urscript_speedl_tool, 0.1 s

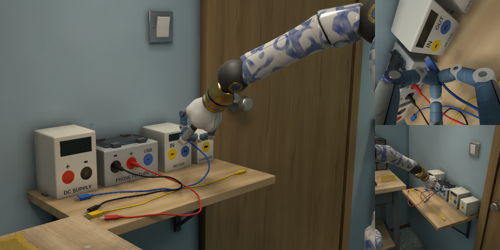R -4 287 1238, -43 70 57, 44 71 -54, 1, tips 0 -6 131, 9 4 133, -9 2 132. Base. Camera 398, 0 20 98, 100 0 0

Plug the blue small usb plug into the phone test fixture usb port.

speedl(in_tool([-0.117, 0.051, 0.074, -0.16, -0.27, -0.24]), a=5)
rq_move(255)
set_thumb([0.000, 0.000, 0.000])
set_index([0.000, 0.000, 0.000])
set_middle([0.000, 0.000, 0.000])
set_base([0.000, 0.000, 0.00])
